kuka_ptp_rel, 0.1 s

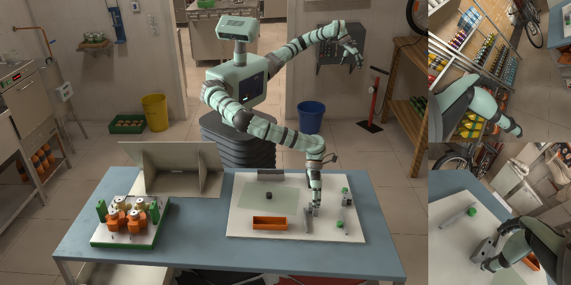R joints 87 41 -94 60 -143 90 -104, 645 -274 79, 0 0 -100, 55 -84 0, 65, tips 13 1 105, 20 78 105, 6 78 105. L joints -30 92 62 111 123 -95 46, 360 472 329, 0 0 -100, -100 0 0, 81, tips 13 10 103, 18 -89 104, 3 -89 105. Torso joints 300. Base. Camera 1164 -1212 1003, -64 56 -53, 69 72 -9

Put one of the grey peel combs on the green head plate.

R: PTP_REL {A1 -0.83, A2 -0.75, A3 -0.02, A4 -1.05, A5 -0.09, A6 -0.91, A7 0.44}
R: GRIP(64.5)
